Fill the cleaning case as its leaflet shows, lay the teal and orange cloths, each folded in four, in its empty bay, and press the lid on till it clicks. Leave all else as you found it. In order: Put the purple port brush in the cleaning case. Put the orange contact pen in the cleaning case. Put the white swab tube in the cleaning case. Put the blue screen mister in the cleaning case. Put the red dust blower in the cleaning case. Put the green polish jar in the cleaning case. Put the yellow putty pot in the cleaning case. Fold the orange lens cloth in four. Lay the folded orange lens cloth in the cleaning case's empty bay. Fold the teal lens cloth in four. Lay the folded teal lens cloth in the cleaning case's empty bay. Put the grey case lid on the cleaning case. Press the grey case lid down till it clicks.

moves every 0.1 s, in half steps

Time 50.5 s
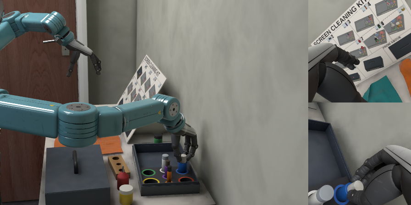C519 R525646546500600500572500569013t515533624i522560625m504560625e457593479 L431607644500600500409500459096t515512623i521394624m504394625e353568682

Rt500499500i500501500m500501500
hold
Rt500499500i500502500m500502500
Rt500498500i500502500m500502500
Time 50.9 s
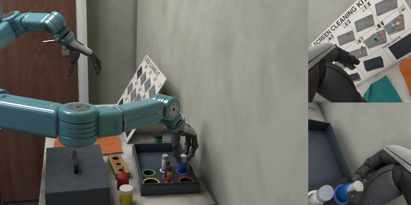C519 R525646546500600500572500569017t515530624i522562625m504562625e457593479 L431607644500600500409500459096t515512623i521394624m504394625e353568682

Rt500497500i500503500m500504500
Rt500491500i500509500m500510500
Rt500486500i500514500m500515500
Rt500482500i500518500m500518500
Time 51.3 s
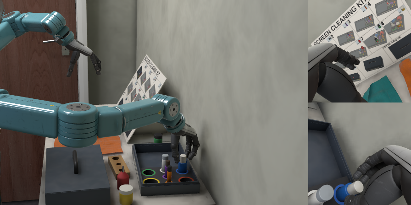C519 R525646546500600500572500569039t515520624i522573625m504574625e457593479 L431607644500600500409500459096t515512623i521394624m504394625e353568682

Rt500485500i500515500m500515500
hold
hold
Rm500501500
hold
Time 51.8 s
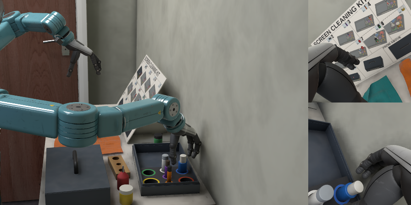C519 R525646546500600500572500569063t515507624i522585625m504586625e457593479 L431607644500600500409500459096t515512623i521394624m504394625e353568682

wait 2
R500490500
R500474500
R485464492500496500500
R461464482500490500500
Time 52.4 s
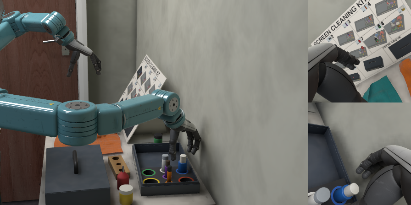C519 R524641545500600500571500570063t515507624i522585625m504586625e457592477 L431607644500600500409500459096t515512623i521394624m504394625e353568682

R437472472500484500500
R419486464500478500500
R408498461501476502500
R406502460499474503500e454498427
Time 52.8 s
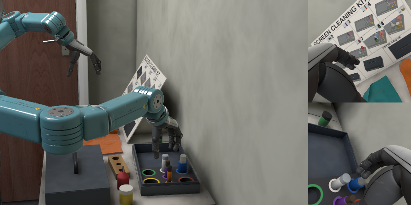C519 R508638538501600500561499579063t515507624i522585625m504586625e449591462 L431607644500600500409500459096t515512623i521394624m504394625e353568682

R406500460499474503500e453496434
R406500460501474502500e447500435
R409504463501474502500e449500443
R417502465498476501500
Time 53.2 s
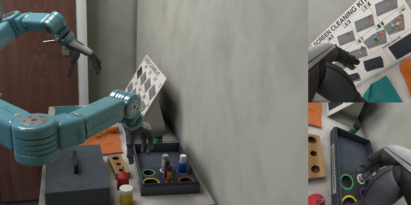C519 R491638531501600500547499588063t515507624i522585625m504586625e439590449 L431607644500600500409500459096t515512623i521394624m504394625e353568682

R437510472498482501500
R465518485
R486518494501496502500
R496510497
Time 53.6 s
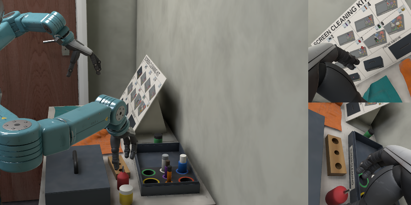C519 R480640526501600500537500593063t515507624i522585625m504586625e433591443 L431607644500600500409500459096t515512623i521394624m504394625e353568682

hold
hold
R500514500t500505500i499496500m500497500
R501530502t500511500i499490500m500491500
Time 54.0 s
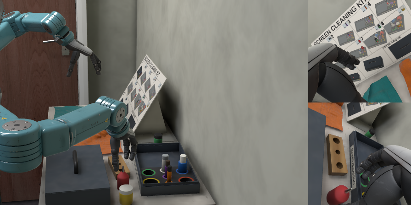C519 R480642526500600500537500593062t515508624i521585625m504585625e433591443 L431607644500600500409500459096t515512623i521394624m504394625e354568682

R501546502t500513500i500487500m500488500
R498554501498500501500t500512500i500488500m500488500
R497548499t500510500i500495500m500489500
R500534500t500502500i500495500m500495500
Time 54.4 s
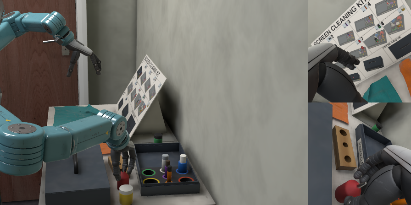C519 R480651526500600499537501593036t515521624i521572625m504573625e434594444 L431607644500600500409500459096t515512623i521394624m504394625e354568682

R500516500t500502500m500496500
R500506500i500498500m500499500
Rt501508499i500496499m500498499
Rt501514497i500493498m500496498
Rt501514497i500492498
Rt501515497i499490498m500494499
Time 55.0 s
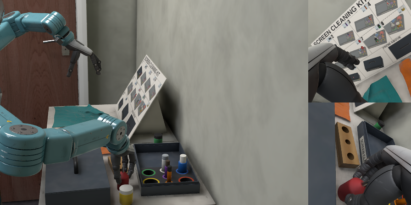C519 R480654526500600499537501593028t515525624i522568625m504568625e434594444 L431607644500600500409500459096t515512623i521394624m504394625e354568682

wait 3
Rt501513497i500492498
Rt501512497i500493498m500495498
Rt501511497
R500498500t501510498i499494499m500496499
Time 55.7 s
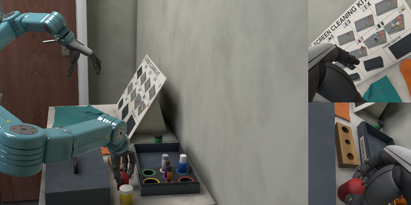C519 R480654526500600499537501593028t515525624i521568625m504567625e434594444 L431607644500600500409500459096t515512623i521394624m504394625e354568682

R500482500t501511497
R503462501t501514497i499492498m501495499
R510438501
R522420504t501515496i500490497m501493498
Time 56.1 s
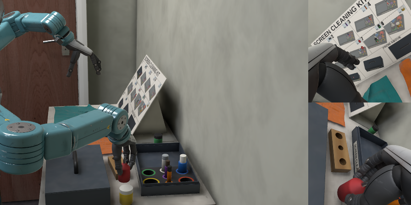C519 R480646526500600500537501593028t515525624i521568625m504568626e434593444 L431607644500600500409500459096t515512623i521394624m504394625e354568682

R546420505t500514497i500491498m500494498
R569430506
R586452508e545484546
R598472509t501513497i499492498e551486557
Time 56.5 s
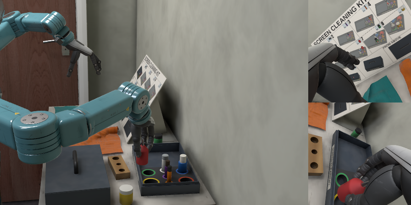C519 R496631528499600500537501593028t515525624i521568625m504567625e441590451 L431607644500600500409500459096t515512623i521394624m504394625e354568682

R603488510t501511497i499493498m500495498e550494564
R605500509t501510498i500494499e550500571
R602510508m501496499e550504580
R598524509t501513497i500493498m501495499e543510584
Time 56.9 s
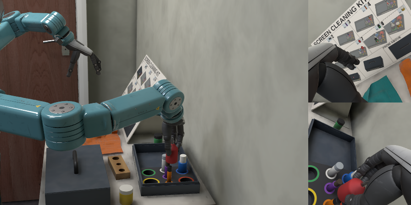C519 R518632530499600500537501593029t515524624i521568626m504567625e452589466 L431607644500600500409500459096t515512623i521394624m504394625e354568682

R576548507e533518573
R551566502t501512497
R525562500t501511498i499494499
R509546500t501512497
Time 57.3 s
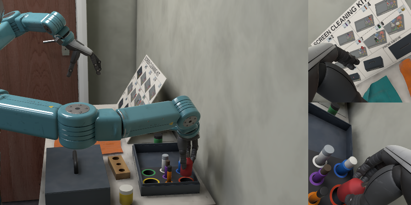C519 R527643531499600500537501593028t515524624i521568625m504567626e457594479 L432607644500600500409500459096t515512623i521394624m504394625e353568682

R502524499t501513497i499492498
hold
Rt500511498i500493498m500495498
hold
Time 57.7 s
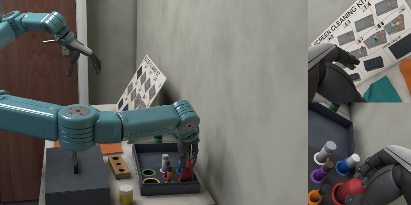C519 R528645531500600500537501593028t515524624i521567625m504567626e457595479 L431607644500600500409500459096t515512623i521394624m504394625e353568682

Rt500510498i500494499
R500504500t501511498m500496499
R501510502501500497500
R501512502
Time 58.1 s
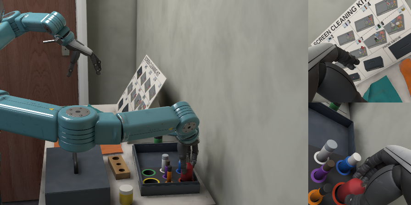C519 R528646531500600500537500593028t515524624i521568626m504567626e457596479 L431607644500600500409500459096t515512623i521394624m504394625e353568682

R500512500t500509499i499495499
R500510500t500507499i499496499m501497499
R500512500t500506499i499497499
R499512503t500505499i500498499
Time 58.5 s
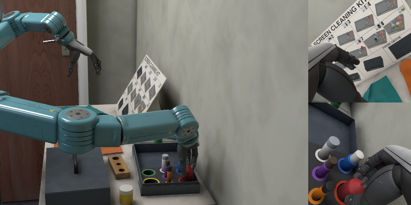C519 R528649531501600500537500593029t515524625i521568626m504568626e457597478 L431607644500600500409500459096t515512623i521394624m504394625e353568682

R498512501t500504499m500498499
R500510500t500504499i500498500
R502510499t500506499i500497500
R500512500t501510498i500495499m500496499
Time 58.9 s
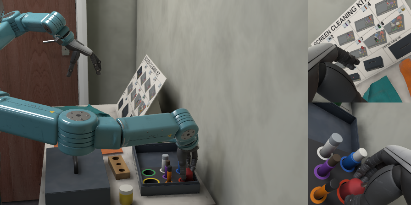C519 R528651531501600500537500593030t515523625i521568626m504568626e457598479 L431607644500600500409500459096t515512623i521394624m504394625e353568682

R500512500t501513497i500493498m500495498
R500512500t501512497
R500510500t501510498i499494499m500496499
R500512500t501511498
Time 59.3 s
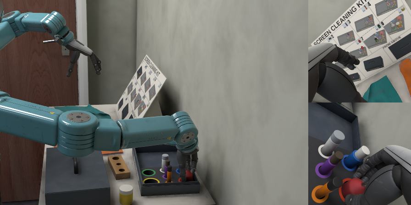C519 R528653531501600500537500593028t515524624i521567625m504567625e456599479 L431607644500600500409500459096t515512623i521394624m504394625e353568682

R500500500t501515497i499492498m500495499
hold
Rm501494498
Rt501514497
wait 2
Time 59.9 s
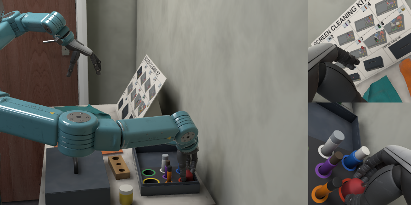C519 R528653531501600500537500593029t515524625i521568626m504568626e457599479 L431607644500600500409500459096t515512623i521394624m504394625e353568682

Rt501510498i500494499m500496499
Rt500503500i500498500m500499500
Rt500499500i500501500m500501500
Rt500499500i500501500m500501500
Rt500498500i500502500m500502500
hold
Rm500502500
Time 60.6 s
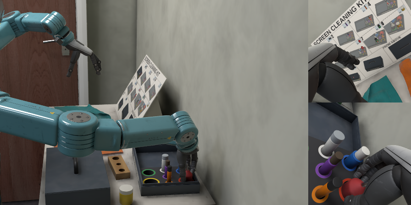C519 R528653531501600500537500593033t515522625i521570626m504569626e457599479 L431607644500600500409500459096t515512623i521394624m504394625e353568682

hold
Rm500502500
R500494500
R500488500
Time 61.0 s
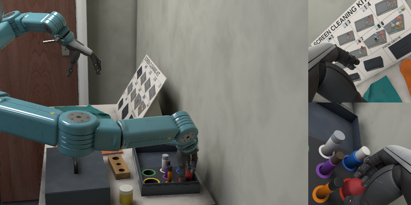C519 R528653531501600500537500593034t515522625i521570626m504571625e456599479 L431607644500600500409500459096t515512623i521394624m504394625e353568682

R500480500t500501500m500501500
R500480500
R500486500m500499500
Rm500499500
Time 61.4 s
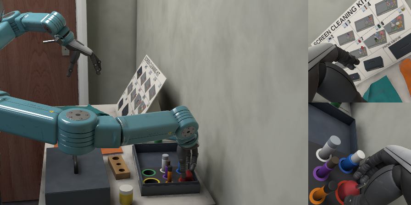C519 R528649531501600500537500593034t515522625i521570626m504571626e457598478 L431607644500600500409500459096t515512623i521394624m504394625e353568682

R500500500
hold
R500496500t500498500i500503500m500502500
R500480500t500493500i500508500m500508500
R499464507t500489500i500511500m500511500
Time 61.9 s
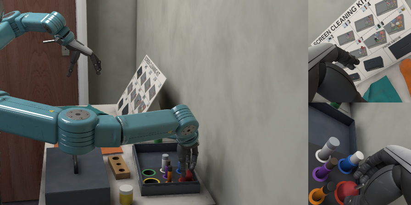C519 R528647531501600500537500593038t515520625i521573626m504573626e457597478 L431607644500600500409500459096t515512623i521394624m504394625e353568682

R491454530500508500500
R482456560498514501500
R476472581500520500500
R471490598500524500500e507482521
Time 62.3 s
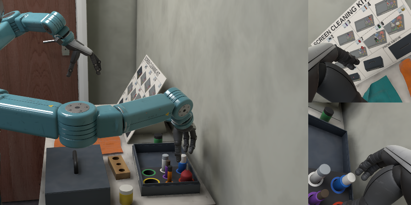C519 R524639542501600499545500589055t515512625i521581626m504582626e457593479 L431607644500600500409500459096t515512623i521394624m504394625e353568682

R469500603501526502500e507482530
R468500606501526502500e509482543
R467502604500526500500e512486552
R467500604500526500500e511486562
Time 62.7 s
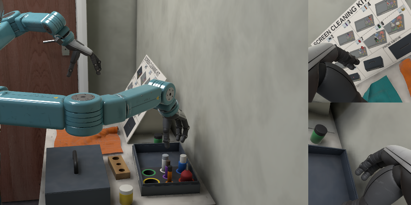C519 R518639564500600499561501579055t515512625i521582626m504582626e459589488 L431607644500600500409500459096t515512623i521394624m504394625e354568682

R469500603502526499500e508486570
R469498603503526501500e506488579
R469500603501526502500e502490588
R471504602500524500500e496494593
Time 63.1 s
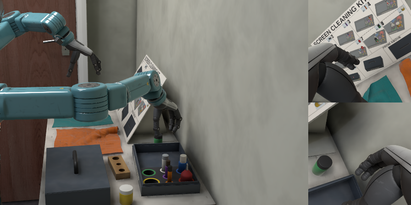C519 R512639583499600500573501568055t515512625i521582626m504582626e460587505 L431607644500600500409500459096t515512623i521394624m504394625e354568682

R473512594502522499500e490498592
R476524577502520499500e487508577
R485534544500512500500
R493534517
